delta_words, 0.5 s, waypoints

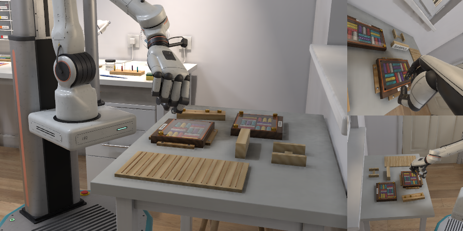R -10 318 1171, -13 99 -6, 50 1 -87, 11, tips 24 43 155, 25 89 156, 9 62 102, -14 57 90, -30 56 81. Base. Camera 377, 0 27 96, 100 -1 0

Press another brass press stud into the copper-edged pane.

R right 26 down 1 away 110 tipaway 0 close 1t500500500i500500500m500499504r500500504l500500503
